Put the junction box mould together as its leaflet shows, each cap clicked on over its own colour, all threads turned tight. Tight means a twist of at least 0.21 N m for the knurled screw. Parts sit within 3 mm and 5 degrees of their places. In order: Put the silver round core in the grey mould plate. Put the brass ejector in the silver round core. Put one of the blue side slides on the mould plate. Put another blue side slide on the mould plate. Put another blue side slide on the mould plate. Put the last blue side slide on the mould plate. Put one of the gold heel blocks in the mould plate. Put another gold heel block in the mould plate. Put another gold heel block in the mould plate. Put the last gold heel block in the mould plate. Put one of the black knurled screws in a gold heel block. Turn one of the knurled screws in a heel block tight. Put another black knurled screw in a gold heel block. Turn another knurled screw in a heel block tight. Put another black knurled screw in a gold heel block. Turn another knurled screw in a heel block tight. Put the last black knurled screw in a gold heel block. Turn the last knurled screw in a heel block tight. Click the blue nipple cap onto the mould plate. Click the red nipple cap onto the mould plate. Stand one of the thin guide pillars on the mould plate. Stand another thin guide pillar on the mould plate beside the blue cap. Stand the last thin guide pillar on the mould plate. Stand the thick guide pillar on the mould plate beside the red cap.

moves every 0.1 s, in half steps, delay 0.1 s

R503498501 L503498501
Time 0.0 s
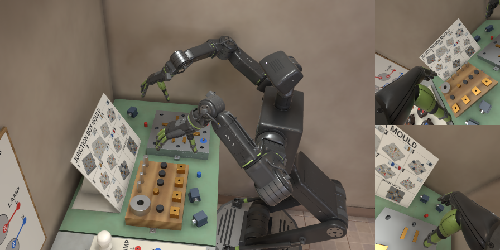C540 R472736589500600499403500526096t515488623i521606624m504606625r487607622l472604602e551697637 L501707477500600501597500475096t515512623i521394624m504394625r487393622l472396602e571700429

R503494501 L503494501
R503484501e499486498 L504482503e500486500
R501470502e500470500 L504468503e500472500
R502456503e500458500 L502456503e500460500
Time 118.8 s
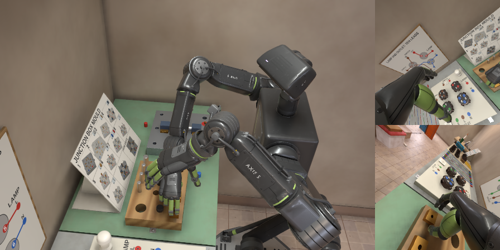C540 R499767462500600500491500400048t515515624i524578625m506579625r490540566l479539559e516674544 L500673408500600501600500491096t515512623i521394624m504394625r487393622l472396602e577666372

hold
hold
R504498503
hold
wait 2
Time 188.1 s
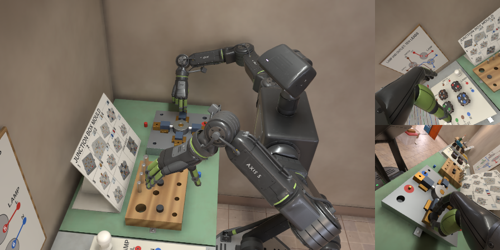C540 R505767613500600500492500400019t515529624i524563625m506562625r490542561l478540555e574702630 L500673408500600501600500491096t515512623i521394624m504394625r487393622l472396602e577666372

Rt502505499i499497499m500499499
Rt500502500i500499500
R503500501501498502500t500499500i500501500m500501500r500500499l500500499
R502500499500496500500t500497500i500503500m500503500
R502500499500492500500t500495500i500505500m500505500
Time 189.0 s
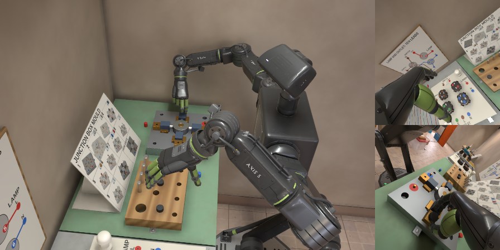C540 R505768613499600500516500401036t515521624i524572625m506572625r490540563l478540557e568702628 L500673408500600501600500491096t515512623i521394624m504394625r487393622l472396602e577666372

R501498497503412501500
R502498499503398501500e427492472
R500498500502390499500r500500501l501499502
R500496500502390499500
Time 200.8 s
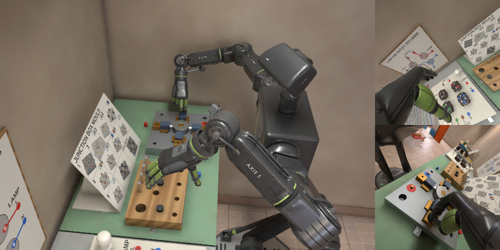C540 R505767613500600500493500400010t511535622i523560624m506562624r490543556l478542551e573701629 L500673408500600501600500491096t515512623i521394624m504394625r487393622l472396602e577666371

Rt505506498m500497499
Ri500501500
Rt505505499m500498499
R503502501t504501500i500504501m501501500r500499502l500499501
R503500501500498500500t504492502i500509502m501507501r500499504l501498505
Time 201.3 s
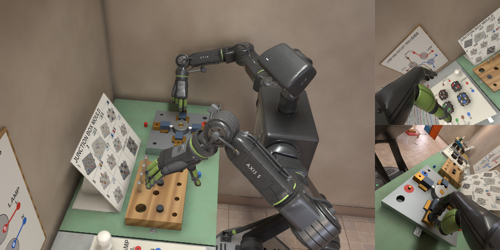C540 R505767613500600500492500400010t512535622i523560623m506561624r490543556l478542551e574701630 L500673408500600501600500491096t515512623i521394624m504394625r487393622l472396602e577666371

R504500500500496500500t503486502i501512502m501511502r500498508
R502498499501492502500t501485502i501510501l500499504
R503498501501482502500t500488501r500499505
R500498500500468500500t500496500l500500502
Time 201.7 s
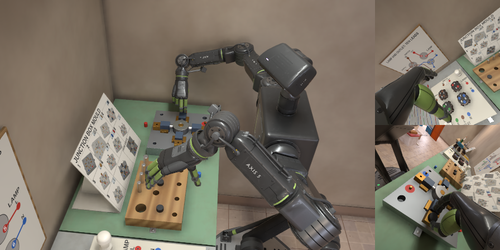C540 R505767613499600500497500400035t515522624i524572625m507572626r490540564l478540556e572701629 L500673408500600501600500491096t515512623i521394624m504394625r487393622l472396602e577666371

R500498500500436500500t500500499
R499498498501406502500t500501500l500500502
R499498498503394501500t500501500
R502498499502390499500e431492470
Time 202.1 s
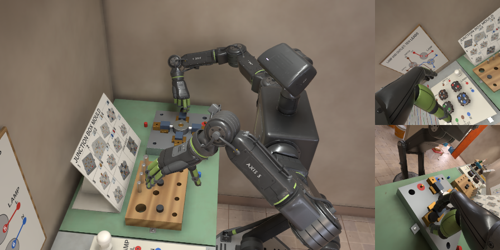C540 R505767613499600500539500408037t515520624i524573625m507572626r490540566l478540558e562702626 L500673408500600501600500491096t515512623i521394624m504394625r487393622l472396602e577666371

R502498499502390499500l501499501
R503496501503390501500
R503496501503390501500
R503498501502394499500e481476487
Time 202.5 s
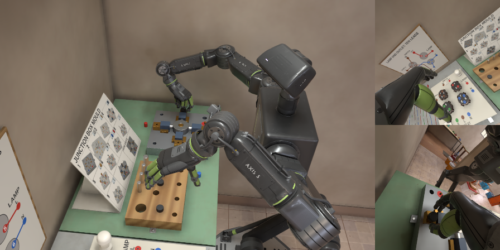C540 R505767613499600500597501475037t515520624i524573625m507572626r490540566l479539560e550700620 L500673408500600501600500491096t515512623i521394624m504394625r487393622l472396602e577666371

R502498499502412499500
R503496501502436499500e498476497
R503498501502458499500
R500498500500474500500
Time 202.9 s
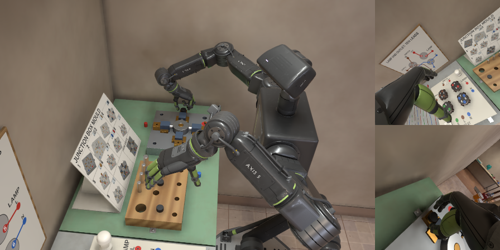C540 R505767613500600500594500533037t515520624i524573625m507572626r490540566l479539560e549695619 L500673408500600501600500491096t515512623i521394624m504394625r487393622l472396602e577666372

R500498500500486500500
hold
R503500501501498502500
hold
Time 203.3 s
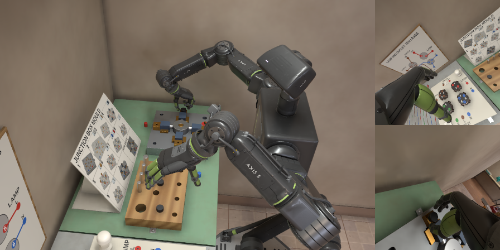C540 R505767613500600500591500542037t515520624i524573625m507572626r490540566l479539560e549695619 L500673408500600501600500491096t515512623i521394624m504394625r487393622l472396602e577666372

hold
hold
hold
R503504501
R504512500499502498500
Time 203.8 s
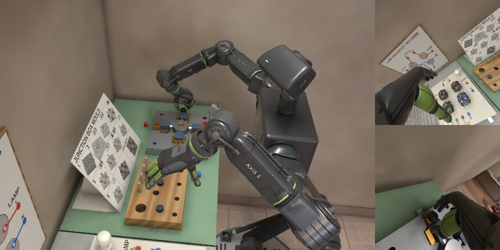C540 R505767613499600500591501542037t515520624i524573625m507572626r490540566l479539560e549695619 L500673408500600501600500491096t515512623i521394624m504394625r487393622l472396602e577666372

hold
R502502499
hold
hold
Rt500505500i500494500m500493499
